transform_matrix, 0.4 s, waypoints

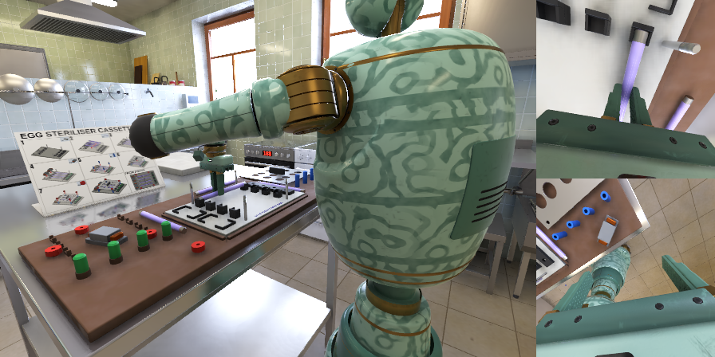R 396 -261 241, 0 0 -100, 0 -100 0, 110. L 479 251 61, 0 0 -100, 94 33 0, 15. Base. Camera -312 564 323, 81 -52 -26, -55 -84 -3
right matrix: 1.000 0.000 -0.001 0.396 0.000 -1.000 0.000 -0.261 -0.001 0.000 -1.000 0.241; gripper: 0.110
left matrix: -0.333 0.943 0.003 0.479 0.943 0.333 0.003 0.251 0.002 0.003 -1.000 0.061; gripper: 0.015
base: 0.000 0.000 0.000

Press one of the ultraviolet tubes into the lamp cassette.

right matrix: 1.000 0.000 -0.001 0.396 0.000 -1.000 0.000 -0.262 -0.001 0.000 -1.000 0.241
left matrix: -0.330 0.944 -0.005 0.483 0.944 0.330 -0.002 0.249 0.000 -0.006 -1.000 0.086; gripper: 0.034
base: 0.000 0.000 -0.001
